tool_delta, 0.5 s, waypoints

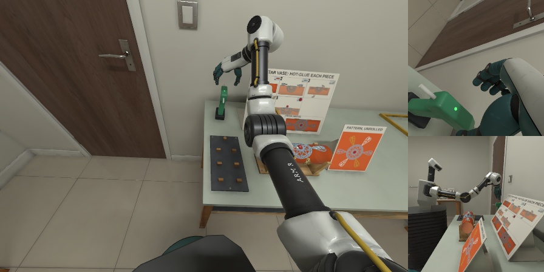R 123 290 604, 3 94 35, -100 0 9, 70, tips 15 5 124, 21 89 126, 4 89 125, -13 90 122, -27 91 108. Base. Camera 502, 5 74 67, 100 -6 0

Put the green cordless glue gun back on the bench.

R483501427500500500499i500500500m500500500r500500500l500500500 B500500500
